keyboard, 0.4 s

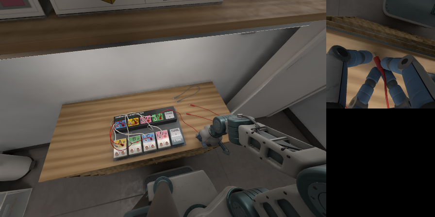R 244 660 160, 0 100 0, -95 0 31, 28, tips 0 -33 157, 14 0 159, 0 14 158, -11 0 158. Base. Head 78 60. Camera 696, 0 87 50, 100 0 0

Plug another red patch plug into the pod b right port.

> x18 thumb 0 12 2 ring -8 0 5
